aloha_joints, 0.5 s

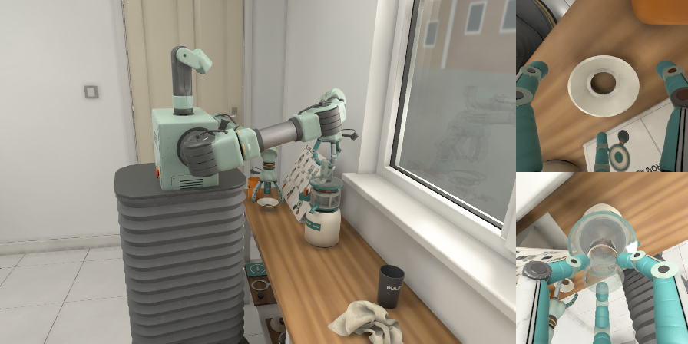R joints 104 8 -94 68 -114 115 2, 565 -11 335, -1 0 -100, -94 -34 1, 41, tips 0 -27 146, 26 15 146, -25 15 145. L joints 76 57 -100 101 -127 84 93, 458 336 65, -1 0 -100, 35 94 0, 142, tips 0 79 147, 68 -40 147, -69 -40 147. Torso joints 379. Base. Camera -133 -1144 740, 32 89 -32, 94 -34 2
[1.321, 0.990, -1.738, 1.771, -2.214, 1.465, 1.625, 1.00, 0.000, 0.079, 0.147, 0.068, -0.040, 0.147, -0.069, -0.040, 0.147, 1.816, 0.140, -1.638, 1.189, -1.996, 2.001, 0.042, 0.29, 0.000, -0.027, 0.146, 0.026, 0.015, 0.146, -0.025, 0.015, 0.145, 0.379, 0.000, 0.000, 0.000]

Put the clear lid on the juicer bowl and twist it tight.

[1.321, 0.991, -1.737, 1.770, -2.212, 1.464, 1.624, 1.00, 0.000, 0.079, 0.146, 0.068, -0.040, 0.147, -0.069, -0.040, 0.147, 1.803, 0.145, -1.636, 1.202, -2.004, 1.985, 0.059, 0.19, 0.000, -0.002, 0.133, -0.006, -0.005, 0.126, 0.007, -0.002, 0.127, 0.379, 0.000, 0.000, 0.000]
